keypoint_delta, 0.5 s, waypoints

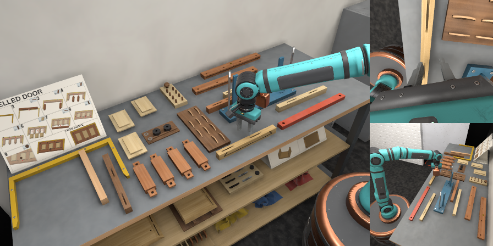R 181 842 891, 0 100 0, -74 1 67, 40. Base. Camera 915, -5 66 75, 100 8 0

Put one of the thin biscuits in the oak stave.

R417499504493499545507499458 B500500500
